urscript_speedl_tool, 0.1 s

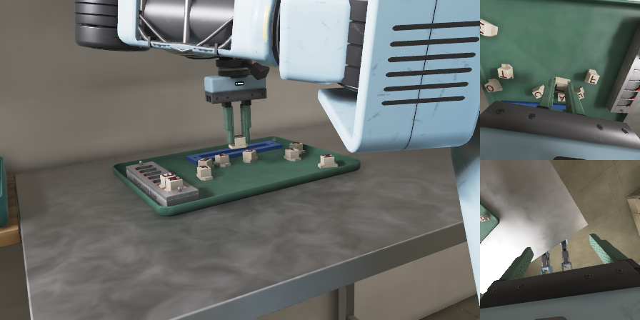R 509 -5 810, 0 100 0, 100 0 7, 110. L -14 188 873, 0 100 0, -94 0 -35, 21. Base. Camera 263, -1 26 97, 100 5 0

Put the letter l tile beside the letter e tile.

speedl(in_tool([0.000, 0.000, 0.000, 0.00, 0.00, 0.00]), a=5) # right
rq_move(0) # right
speedl(in_tool([0.044, 0.071, -0.013, 0.00, -0.01, 1.42]), a=5) # left
rq_move(255) # left
set_base([0.000, 0.000, 0.00])
